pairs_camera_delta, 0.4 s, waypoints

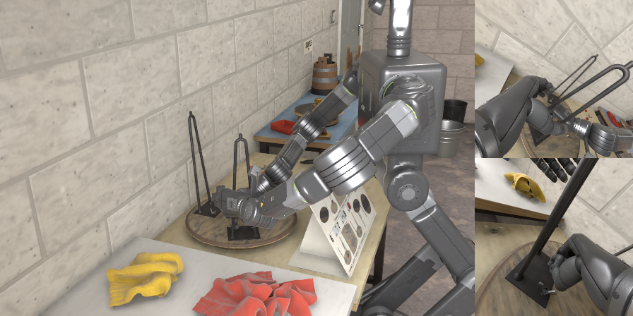R -4 218 1547, -23 95 20, -93 -15 -33, 0, tips 22 44 81, 18 44 123, 6 44 75, -10 40 66, -22 39 60. L 2 93 1390, 24 -14 96, 97 1 -24, 80, tips 15 1 124, 21 -94 125, 4 -94 126, -13 -95 122, -27 -95 107. Base. Camera 818, -4 -93 -37

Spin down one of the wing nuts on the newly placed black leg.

R: position x=-28 y=-2 z=+9 rotation rx=+0.0 ry=-0.1 rz=+0.0 thumb thumb_x=+0 thumb_y=+0 thumb_z=+0 index index_x=+0 index_y=-2 index_z=-1 middle middle_x=+0 middle_y=+0 middle_z=-1 ring ring_x=+0 ring_y=+0 ring_z=+0 little little_x=+0 little_y=+0 little_z=+0 | L: position x=+0 y=+0 z=-1 grip=-1 thumb thumb_x=+0 thumb_y=+0 thumb_z=+0 index index_x=+0 index_y=+1 index_z=+0 middle middle_x=+0 middle_y=+0 middle_z=+0 ring ring_x=+0 ring_y=+0 ring_z=+0 little little_x=+0 little_y=+0 little_z=+0 | base forward=+0 left=+0 turn_left=+0.0
